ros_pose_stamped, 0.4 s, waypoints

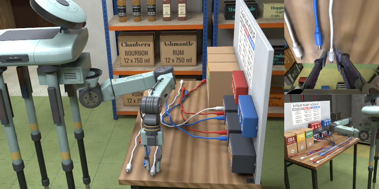R 524 -369 27, -1 -21 -98, 100 -7 0, 27. Base. Camera 581 -1541 889, -6 90 -42, 100 5 -5
pose: {position: {x: 0.5241, y: -0.3689, z: 0.0273}, orientation: {x: 0.728, y: 0.677, z: -0.076, w: 0.072}}
gripper: {position: 0.0268}
base: {forward: 0.0000, left: 0.0000, turn_left: 0.000}

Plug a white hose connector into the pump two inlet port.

pose: {position: {x: 0.5241, y: -0.3688, z: 0.0234}, orientation: {x: 0.728, y: 0.678, z: -0.076, w: 0.073}}
